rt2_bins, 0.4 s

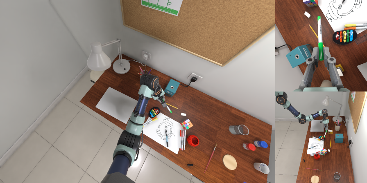R 496 -14 937, 12 -44 -89, -81 47 -35, 12. Base. Camera 248 28 1580, 31 18 -93, 50 -86 0

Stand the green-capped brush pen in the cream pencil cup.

0 160 174 167 181 82 61 237 128 128 128
